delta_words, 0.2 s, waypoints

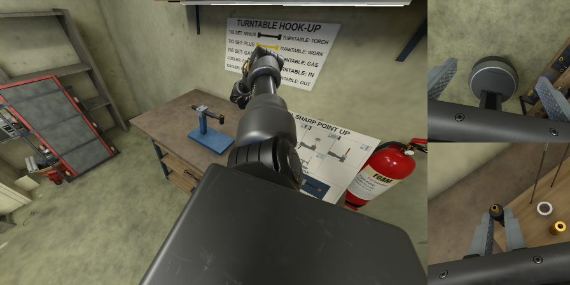R 311 517 779, 67 67 33, 44 1 -90, 16. L -562 340 74, 0 100 0, 41 0 91, 110. Base. Head -66 43. Camera 1444, 0 68 73, 100 0 0

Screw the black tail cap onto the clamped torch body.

R left 17 up 56 near 2 tipaway 0 close 16 L left 1 near 1 tipaway 0 B500500500 E501500
